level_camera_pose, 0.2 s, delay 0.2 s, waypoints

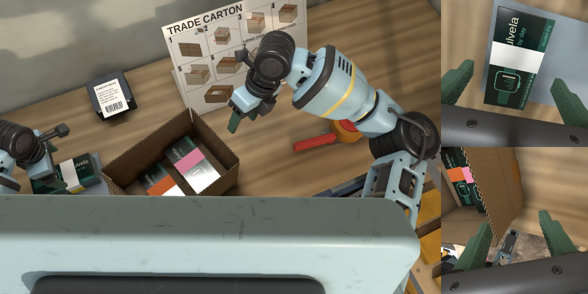R 47 722 329, -24 95 -21, 72 32 61, 60. L -441 841 252, 0 100 0, 40 0 -92, 98. Base. Camera 967, -1 94 34, 100 1 0
R512680332476595479572532561060 L390710313500600500540500408098 B500500500

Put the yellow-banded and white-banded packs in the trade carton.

R512681332 L390729313500600500540500408108
